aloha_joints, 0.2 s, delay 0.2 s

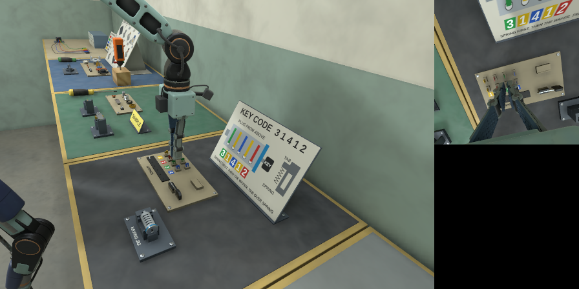R joints -2 55 10 73 -11 53 -14, 633 91 55, 0 0 -100, 50 -87 0, 8. Torso joints 388. Camera 698 -536 437, 7 87 -49, 100 -3 9
[-0.043, 0.956, 0.183, 1.281, -0.192, 0.921, -0.252, 0.06, 0.388]

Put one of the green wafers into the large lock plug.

[-0.046, 0.977, 0.181, 1.282, -0.194, 0.895, -0.249, 0.07, 0.388]
